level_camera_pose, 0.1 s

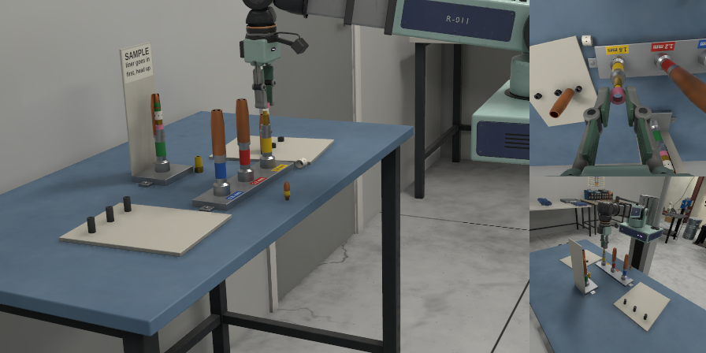R -18 383 1807, 0 100 0, -48 0 -87, 20. Camera 1388, -1 29 96, 100 5 0
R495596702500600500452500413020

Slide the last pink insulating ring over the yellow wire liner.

R495597702500600500452500413010
